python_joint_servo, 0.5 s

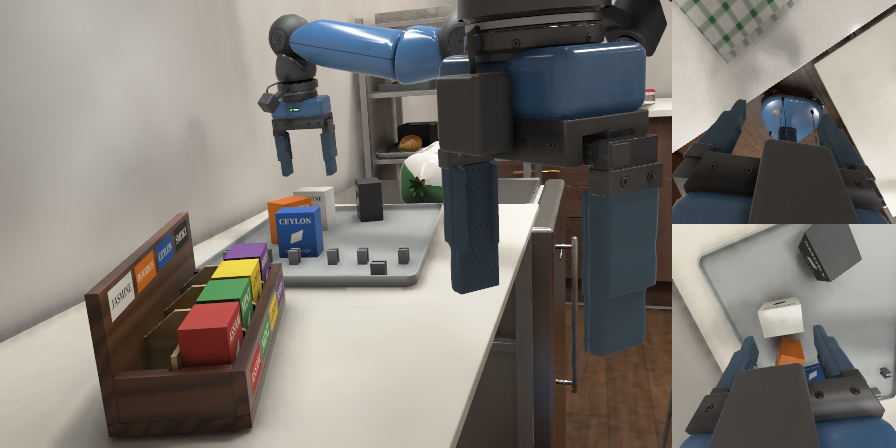R joints 57 30 73 -6 -101 77, 348 -678 118, -7 -7 -100, -70 72 0, 74. L joints -7 24 91 0 -115 7, 562 155 165, 0 0 -100, 0 -100 0, 94. Torso joints 841. Base. Camera 787 418 287, -39 -89 -23, -91 42 -8
right.servo_j([1.004, 0.521, 1.267, -0.101, -1.771, 1.349])
right.gripper.move(0.074)
left.servo_j([-0.123, 0.420, 1.584, 0.000, -2.004, 0.123])
left.gripper.move(0.094)
torso.move(0.841)
base.move(0.000, 0.000, 0.000)

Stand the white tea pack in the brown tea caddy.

right.servo_j([1.015, 0.531, 1.228, -0.108, -1.740, 1.341])
right.gripper.move(0.077)
left.servo_j([-0.124, 0.420, 1.584, 0.000, -2.004, 0.124])
